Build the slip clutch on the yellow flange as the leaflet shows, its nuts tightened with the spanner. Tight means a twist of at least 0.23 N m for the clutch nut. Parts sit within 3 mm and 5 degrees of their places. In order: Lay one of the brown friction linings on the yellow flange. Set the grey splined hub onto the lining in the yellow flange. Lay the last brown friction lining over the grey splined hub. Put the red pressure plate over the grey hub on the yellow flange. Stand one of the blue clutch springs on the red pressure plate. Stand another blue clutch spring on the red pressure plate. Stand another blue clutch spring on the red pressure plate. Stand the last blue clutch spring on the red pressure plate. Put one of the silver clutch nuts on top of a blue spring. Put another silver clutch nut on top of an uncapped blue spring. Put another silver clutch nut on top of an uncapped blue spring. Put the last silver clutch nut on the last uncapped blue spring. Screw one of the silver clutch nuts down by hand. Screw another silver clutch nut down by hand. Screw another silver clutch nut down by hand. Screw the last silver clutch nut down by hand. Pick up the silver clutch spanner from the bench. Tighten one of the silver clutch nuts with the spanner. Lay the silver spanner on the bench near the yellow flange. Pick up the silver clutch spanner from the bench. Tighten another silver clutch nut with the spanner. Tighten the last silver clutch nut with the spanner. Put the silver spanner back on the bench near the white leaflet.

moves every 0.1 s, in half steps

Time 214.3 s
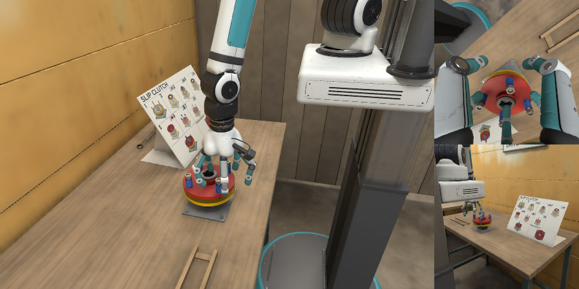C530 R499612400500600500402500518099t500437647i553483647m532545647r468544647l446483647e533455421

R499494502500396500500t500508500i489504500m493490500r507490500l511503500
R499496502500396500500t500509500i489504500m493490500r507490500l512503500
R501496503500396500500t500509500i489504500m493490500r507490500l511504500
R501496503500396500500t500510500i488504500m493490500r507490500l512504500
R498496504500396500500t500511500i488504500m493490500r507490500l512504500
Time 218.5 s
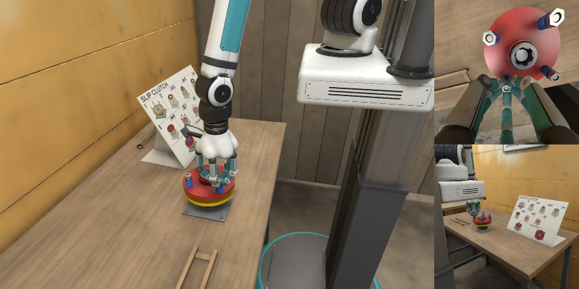C530 R496614401500600500600500498014t500485647i514495647m509511647r492513647l484496647e530457421

R502500501500602500500
R502498501500604500500
R502498501500604500500
R502498501500604500500m495497498r501495498l506500498
R502498501500604500500
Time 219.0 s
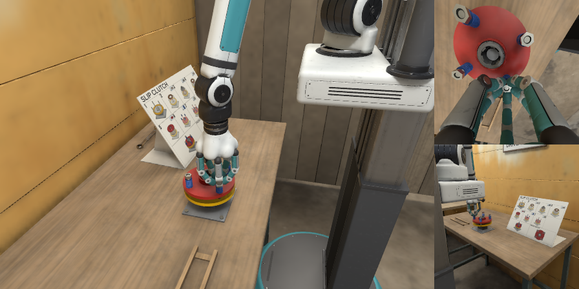C530 R496614401500600500554500416014t500485647i514495647m509511647r492513647l485495647e530457421

R502498501500604500500
R501498503500602500500
R501500503500602500500
R502500501500604500500
R502498501500604500500i496502497r500494497l506500497
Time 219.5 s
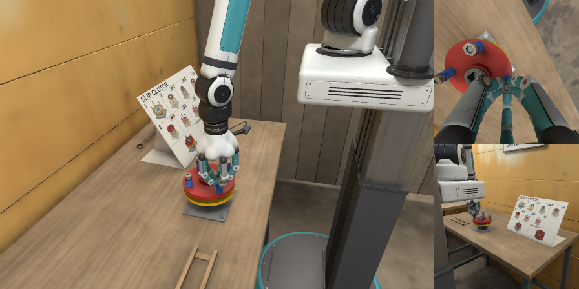C530 R496614401500600500461500408014t500485647i514495647m509511648r492513647l485495648e530457421

R501498503500604500500
R501500503500604500500
R501498503500604500500
R501498503500604500500
R503498504500604500500
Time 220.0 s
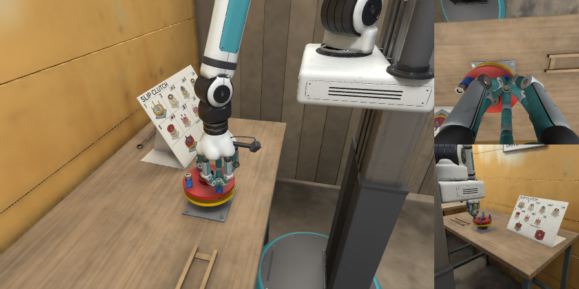C530 R496614401500600500402500481014t500484647i514496647m509511647r491512646l485495647e530458421

R503498504500602500500i496502498r501496498l506501497
R503500504500602500500
R503498504500604500500
R504498502500604500500
R504500502502604501500
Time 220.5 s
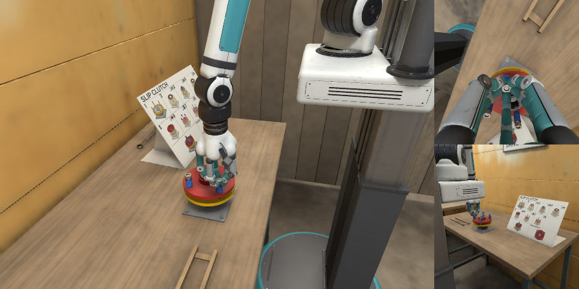C530 R496614401500600500429500571014t500484647i514496647m509511647r491512646l485495647e530458422

R503498504502604501500
R503498504500604500500
R504500502500604500500
R504498502500602500500i496501498r501497499l506502497
R504498502499602502500
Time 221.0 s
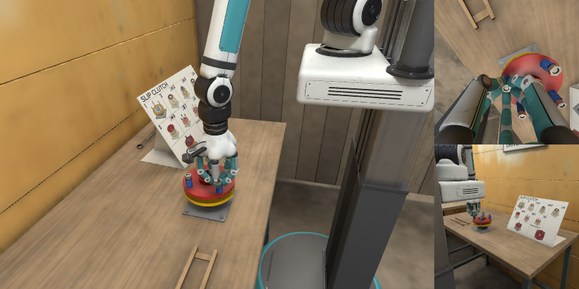C530 R496614401500600500518500598014t500484647i514496647m509511647r491512647l485495647e530458421

R504500502499604502500
R502498501500604500500
R502498501500576500500
R502500501500534500500
hold
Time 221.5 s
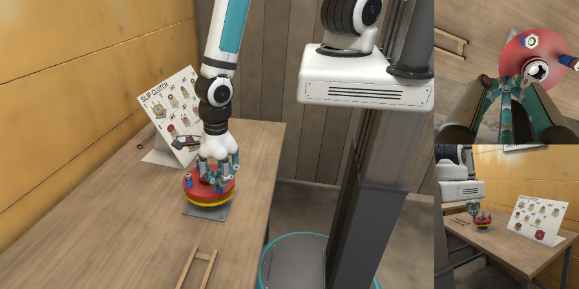C530 R496614401500600500574500568014t500485647i514496646m509511647r491513647l484495647e530458421

hold
R504498502t500503499i497500499m497498498r501497499l505501498
Rt500501500i499500500m499499500r500499500l501500500
Rt500499500i501500500m500501500r500501500l499500500
Rm500501500r499501500
Ri501500500m501501500
Rt500499500i501500500m501501500r499501500l499500500
Rt500496500i503499500m502503500r498503500l496499500
Rt500495500i504499500
Rt500497500i503499500m502503500
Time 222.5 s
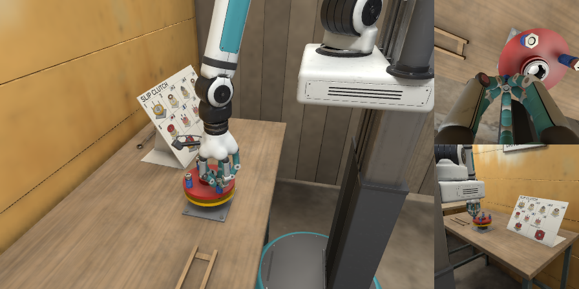C530 R496614401500600500573500568022t500480647i517495647m511514648r489515647l481494648e530458422

Rm502503500l499499500
R502498501500490500500t500501499m501502499l501500499
R502498501500454500500m500501499
R502498501500416500500
R502498501500400500500
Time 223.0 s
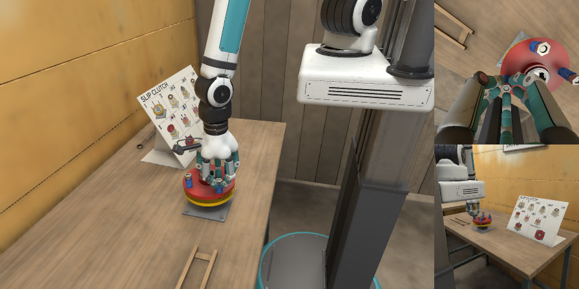C530 R496614401500600500547500588024t500480646i519494647m512516647r488516647l481494647e530458421

R502498501500396500500
R504498502500396500500
R504498502500398500500
R502498501499398502500
R501498503500396500500
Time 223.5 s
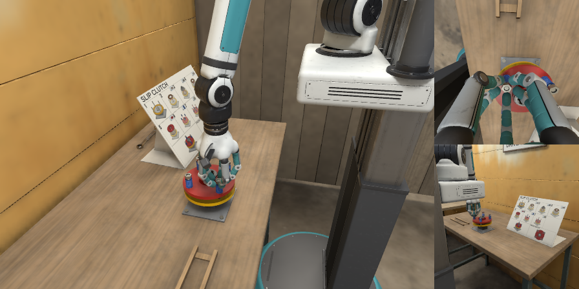C530 R496614401500600500454500589024t500480646i519494647m512516647r488516647l481494647e530458421

R501498503500396500500
R502498501498396499500
R504498502500396500500
R502498501500398500500
R502498501500398500500
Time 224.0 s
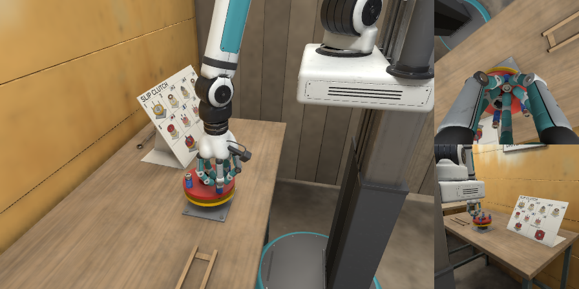C530 R496614401500600500401500511024t500480646i519494647m512516647r488516647l481494647e530458421

R502498501500396500500
R504498502500396500500
R504498502500396500500
R502498501500396500500
R502498501500398500500
